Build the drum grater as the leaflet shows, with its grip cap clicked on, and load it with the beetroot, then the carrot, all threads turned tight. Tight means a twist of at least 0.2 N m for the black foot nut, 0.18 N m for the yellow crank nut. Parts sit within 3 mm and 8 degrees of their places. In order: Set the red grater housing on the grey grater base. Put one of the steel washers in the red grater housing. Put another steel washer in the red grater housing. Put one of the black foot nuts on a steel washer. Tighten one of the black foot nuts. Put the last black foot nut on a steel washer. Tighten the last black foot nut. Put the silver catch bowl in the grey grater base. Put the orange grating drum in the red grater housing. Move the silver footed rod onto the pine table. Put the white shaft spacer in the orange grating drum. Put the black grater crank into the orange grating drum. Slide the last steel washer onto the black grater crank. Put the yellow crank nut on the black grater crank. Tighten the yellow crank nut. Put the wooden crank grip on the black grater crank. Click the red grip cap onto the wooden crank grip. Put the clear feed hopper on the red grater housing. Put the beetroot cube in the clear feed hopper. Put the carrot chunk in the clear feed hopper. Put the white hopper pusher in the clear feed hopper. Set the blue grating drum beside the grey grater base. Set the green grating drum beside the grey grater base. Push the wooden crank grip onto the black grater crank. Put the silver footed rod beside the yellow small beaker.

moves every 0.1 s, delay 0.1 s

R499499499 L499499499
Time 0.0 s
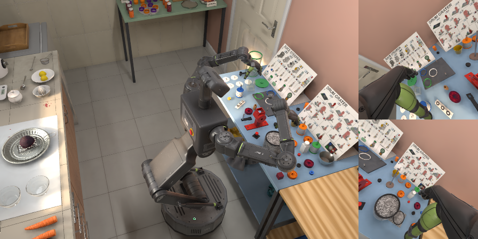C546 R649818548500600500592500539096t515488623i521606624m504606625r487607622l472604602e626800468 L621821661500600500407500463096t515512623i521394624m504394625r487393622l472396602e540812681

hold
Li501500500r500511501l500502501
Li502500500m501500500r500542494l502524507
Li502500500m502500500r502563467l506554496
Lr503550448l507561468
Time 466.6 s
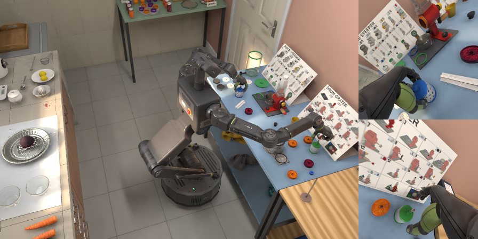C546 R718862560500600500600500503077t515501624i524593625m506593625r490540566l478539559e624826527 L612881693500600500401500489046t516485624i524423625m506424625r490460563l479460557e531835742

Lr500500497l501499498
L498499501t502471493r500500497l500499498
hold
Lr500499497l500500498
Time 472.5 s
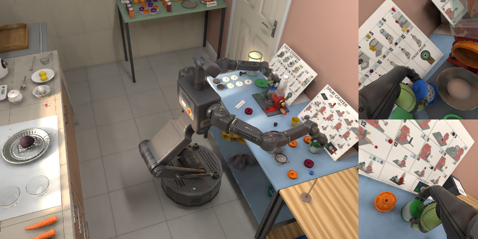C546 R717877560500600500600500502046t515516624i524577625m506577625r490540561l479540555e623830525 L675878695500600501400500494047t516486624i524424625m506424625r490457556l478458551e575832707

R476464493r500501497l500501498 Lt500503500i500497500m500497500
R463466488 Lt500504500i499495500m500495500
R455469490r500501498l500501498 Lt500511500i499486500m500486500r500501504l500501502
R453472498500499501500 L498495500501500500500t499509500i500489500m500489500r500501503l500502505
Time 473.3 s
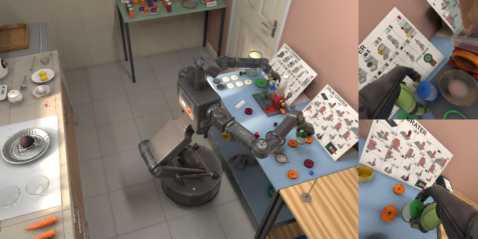C546 R686857566500600500600500508046t515516624i524577625m506577625r490542557l478542551e609826510 L672866695500600502400500493071t515496625i523410625m506411625r490459562l478460556e573827710

R473499550500494500500r499501499e513499513 L479452507r500500502l500500502
R474499550500494501500e516495516 L472453511r500500502l500500502
R474498550500493501500e517496517 L463461516r500500502
R473499550500493501500e519497521 L456473521
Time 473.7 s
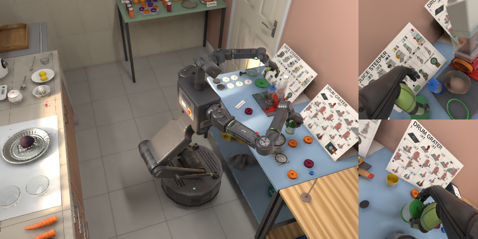C546 R675857587500600500598500517046t515516624i524577625m506577625r490543556l478542551e615825516 L660847700500600502400500493071t515496625i523410625m506410625r490459565l478460559e565817719

R474499550500494500500 L451485524
R474499549500494500500 L449494524r500500501l501501501
R474499549501494500500 L448500524
R474498549501494500500 L448500524
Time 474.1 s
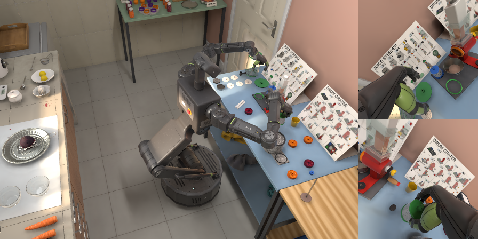C546 R664857608500600500596500526046t515516624i524577625m506577625r490543556l478542551e624824527 L639843710500600502400500493071t515496625i523410625m506410625r490460566l479461560e547818734

R474499549500494501500 L448500524
R474499549500493501500 L448501525
R474499549500493500500 L448500525e449504517
R474498549501494500500e514493543 L448500524
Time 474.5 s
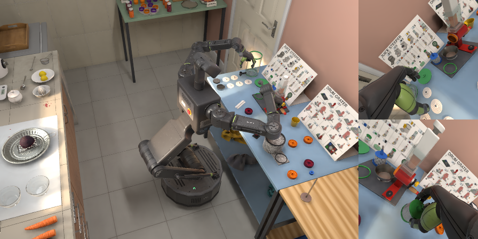C546 R653857629499600500593501536046t515516624i524577625m506577625r490543556l478542551e632822544 L617843720500600502400500493071t515496625i523410625m506410625r490460566l479461560e525820743

R475498548501494500500e511492545 L448499524
R475499548500494500500 L448500524
R475500548500494500500 L449500524
R475498548501494500500 L453499522
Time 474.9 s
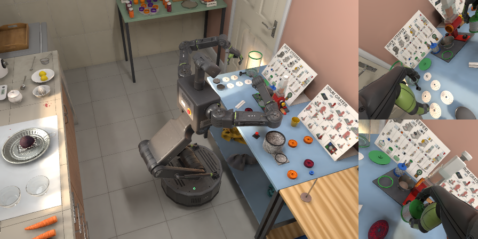C546 R641857651499600499590501544046t515516624i524577625m506577625r490543556l478542551e636820565 L595843731500600502400500493071t515496625i523410625m506410625r490460566l479461560e502823746

R475499547501494500500 L470499512
R477500547501494500500 L489499503
R487506548500494500500
R499513546500495500500
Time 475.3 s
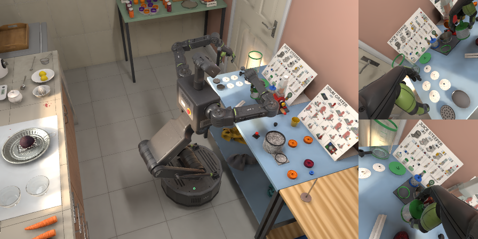C546 R632858672499600499586501552046t515516624i524577625m506577625r490543556l478542551e634819585 L587843734500600501400500493071t515496625i523410625m506410625r490460566l479461560e494824745

R516521537501497500500
R531525527501498499500
R540529518
R541527513
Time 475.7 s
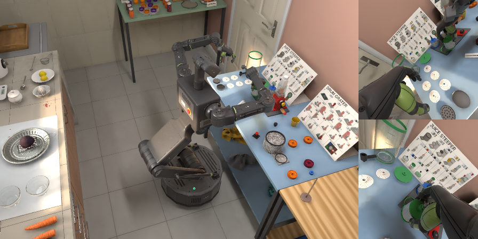C546 R643869686499600499584501555046t516516624i524577625m506577625r490543556l478542551e632825595 L587843734500600501400500493071t515496625i523410625m506410625r490460566l479461560e495824745

R527517506
hold
R501499498
hold
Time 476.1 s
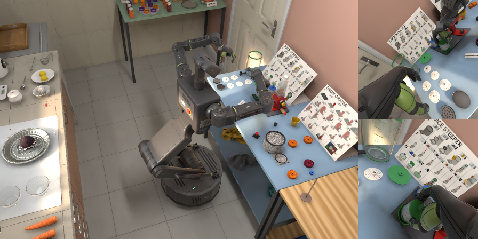C546 R650873688499600500584501555046t515516624i524577625m506577625r490543556l478542551e632827596 L587843734500600501400500493071t515496625i523410625m506410625r490460566l479461560e494824745

hold
hold
R501499498 L501498498
R501499497
hold
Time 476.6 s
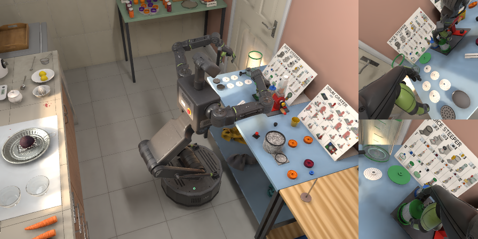C546 R650873688500600500584500555046t515516624i524577625m506577625r490543556l478542551e632827596 L587843734500600501400500493071t515496625i523410625m506410625r490460566l479461560e495824745

hold
hold
R498501500
R497503500501500500500
R497504500
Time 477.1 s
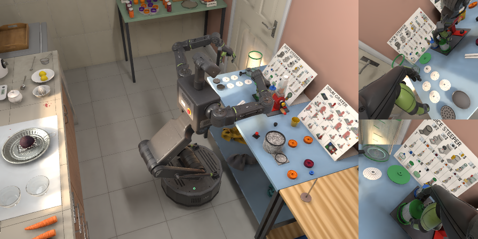C546 R650874688500600500584500555046t515516624i524577625m506577625r490543556l478542551e632828596 L588843734500600501400500493071t515496625i523410625m506410625r490460566l479461560e495824745

R499504499
R499504499
R500503499
R500501499
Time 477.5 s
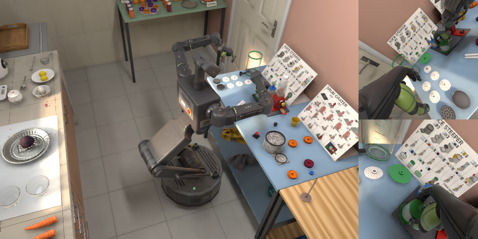C546 R649876688500600500584500555046t515516624i524577625m506577625r490543556l478542551e632829596 L588843734500600501400500493071t515496625i523410625m506410625r490460566l479461560e495824745

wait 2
Rt500515498i499492499m500492499
Rt500501500i500499500m500499500
Rt500498500i500502500m500502500
Rt500496500i500504500m500504500
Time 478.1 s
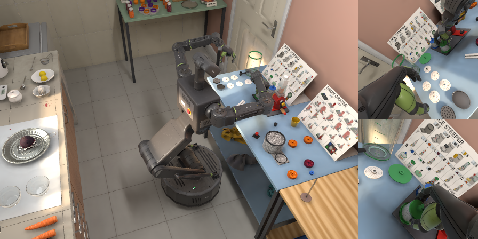C546 R649876688500600501584500555048t515514625i524578626m506577626r490543556l478542551e632829596 L587843734500600501400500493071t515496625i523411625m506410625r490460566l479461560e495824745

Rt500491500i500511500m500510500r500499502l500499501
Rt500489500i500512500m500512500r501497503l501497503
Rt500493500i500507500m500508500r500498506l500499503
Rr500499504l501499505
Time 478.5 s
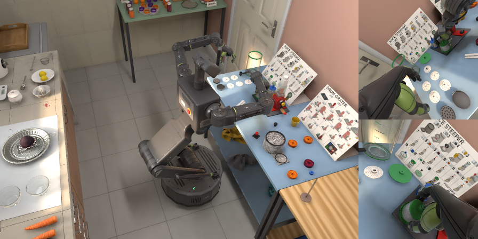C546 R649877688500600500584500555069t515504625i524589626m506589626r490540558l478540553e632829596 L588843734500600501400500493071t515496625i523411625m506410625r490460566l479461560e495824745

Rr500500503l501499504
Rt500501500r500500502l501499504
Rr500500502
Rr500500502l500500502
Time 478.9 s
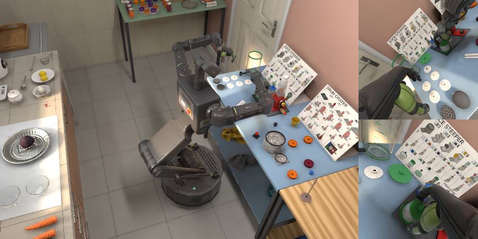C546 R649877688500600500584500555071t515504625i524590626m506590626r490540563l479539558e632829596 L588843734500600501400500493071t515496625i523410625m506410625r490460566l479461560e495824745

R499489499r500500502
R500471499r500500502
R500458498
R499454497
